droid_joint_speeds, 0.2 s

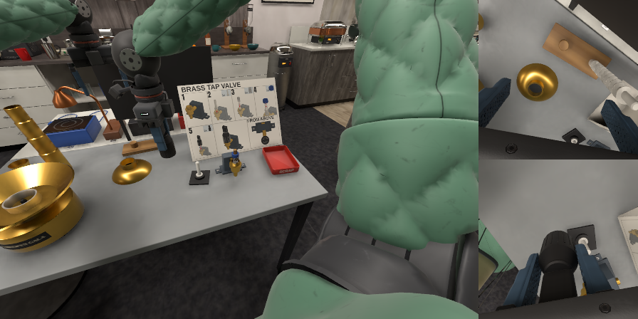R joints -28 147 37 127 128 -60 4, 583 -164 203, 0 -1 -100, 81 -58 0, 42. L joints 107 8 -91 63 104 -98 56, 900 -110 282, 0 0 -100, 0 -100 0, 110. Torso joints 466. Camera 127 -56 476, 60 -50 -63, -64 -77 1

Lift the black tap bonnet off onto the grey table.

[-0.50, 0.00, 0.27, -0.02, -0.42, 0.05, 2.04, 0.71, 0.00, 0.00, 0.00, 0.00, 0.00, 0.00, 0.00, 0.00, 0.002]
